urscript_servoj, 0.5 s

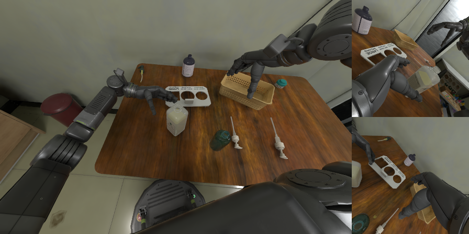R joints 34 102 0 133 -90 73 -135, 381 -341 241, 0 0 -100, 100 0 0, 96, tips 15 -12 123, 21 106 124, 4 106 125, -13 107 122, -28 104 102. L joints 65 8 -53 58 123 -81 -3, 458 -92 107, -87 -42 -25, -43 90 0, 96, tips 15 12 123, 21 -106 124, 4 -106 125, -13 -107 122, -28 -104 102. Torso joints 185. Base. Head -17 48. Camera 146 -26 503, 51 -20 -84, -30 -95 5
servoj([0.5856, 1.7837, 0.0017, 2.3266, -1.5688, 1.2672, -2.3624]) # right
rq_move(0) # right
set_thumb([0.015, -0.012, 0.123]) # right
set_index([0.021, 0.106, 0.124]) # right
set_middle([0.004, 0.106, 0.125]) # right
set_ring([-0.013, 0.107, 0.122]) # right
set_little([-0.028, 0.104, 0.102]) # right
servoj([1.1402, 0.1473, -0.9295, 1.0132, 2.1512, -1.4123, -0.0468]) # left
rq_move(0) # left
set_thumb([0.015, 0.012, 0.123]) # left
set_index([0.021, -0.106, 0.124]) # left
set_middle([0.004, -0.106, 0.125]) # left
set_ring([-0.013, -0.107, 0.122]) # left
set_little([-0.028, -0.104, 0.102]) # left
set_torso([0.185])
set_base([0.000, 0.000, 0.0000])
set_head([-0.3044, 0.8369])

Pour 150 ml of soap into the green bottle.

servoj([0.5850, 1.7844, 0.0037, 2.3267, -1.5676, 1.2674, -2.3622]) # right
servoj([1.0577, 0.1522, -0.9720, 1.1759, 2.1124, -1.3263, -0.0073]) # left
rq_move(18) # left
set_thumb([0.015, 0.003, 0.125]) # left
set_index([0.021, -0.098, 0.125]) # left
set_middle([0.004, -0.101, 0.125]) # left
set_ring([-0.012, -0.100, 0.122]) # left
set_little([-0.028, -0.100, 0.105]) # left
